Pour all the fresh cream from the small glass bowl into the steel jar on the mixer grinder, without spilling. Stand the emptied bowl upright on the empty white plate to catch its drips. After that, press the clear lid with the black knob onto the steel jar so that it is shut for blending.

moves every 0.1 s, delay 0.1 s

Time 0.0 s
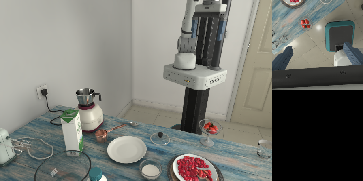C523 R575523448501600501438500578110e584447537

hold
R498502498
R496504494
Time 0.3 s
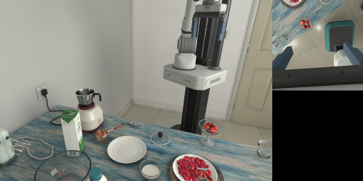C523 R575523448501600501438500578110e584447537

R491510488500498500500
R486516482501496501460
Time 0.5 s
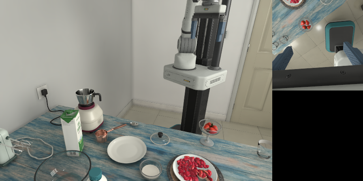C523 R573525445501600501437500578110e583447534

R482523476502493501460
R481529472503488502460
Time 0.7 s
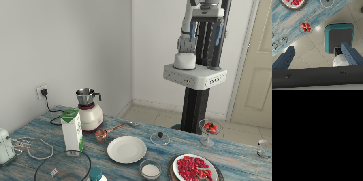C523 R569530440500600502433498574092e582449528

R481531474504484502460
R484528478505483503460
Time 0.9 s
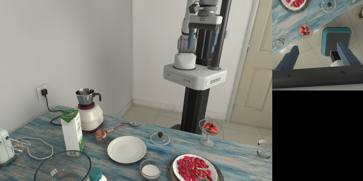C523 R566535436498600504427496568078e581451523

R488526481504483503460
R490526483504482503461
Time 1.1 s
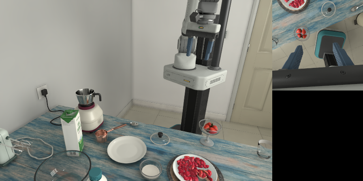C523 R562542430495600508417491556056e579456512

R490527484504482502500
R490528484505482502500
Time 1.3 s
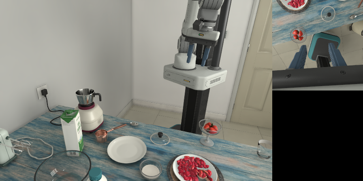C523 R560548427492599511411488543038e578459506

R491528485505482503500
R493529486504482503500
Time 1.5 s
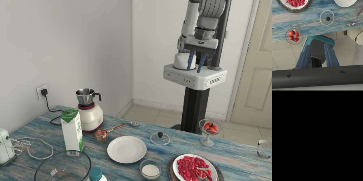C523 R558554423489598514406485530026e578463500

R493529486504483503500
R493530486504483503500
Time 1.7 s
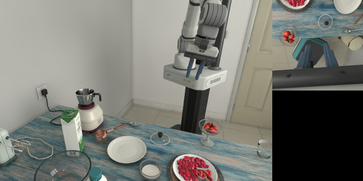C523 R557560420485598515403483517026e577467495

R493530487505482502500
R493530488505482502500
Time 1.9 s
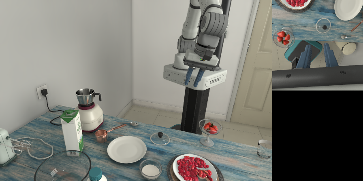C523 R555567417482597516402481503026e577471491

R493530488504482503500
R493530488504482503500
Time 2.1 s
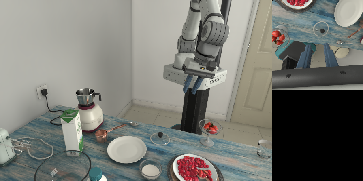C523 R553574414478596517403479489026e577475486

R494530488504483503500
R493530488504483502500
